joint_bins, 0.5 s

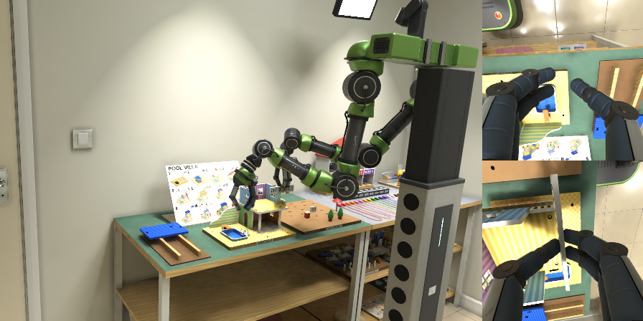R joints -57 33 74 -28 -87 -125, 437 263 220, -11 0 -99, -99 1 11, 0, tips 0 -9 144, 12 7 146, -12 7 146. L joints 53 -1 119 -18 -81 -155, 306 571 208, 0 0 -100, 17 99 0, 18, tips 0 18 146, 12 -17 147, -12 -17 147. Torso joints 744. Base. Camera -923 1455 680, 80 -56 -19, -57 -82 5

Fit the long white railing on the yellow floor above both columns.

123 140 73 122 163 155 0 128 128 128 128 128 128 128 128 128 128 128 128 128 128 128 37 128 128 128 128 128 128 128 128 128 128 128 128 128
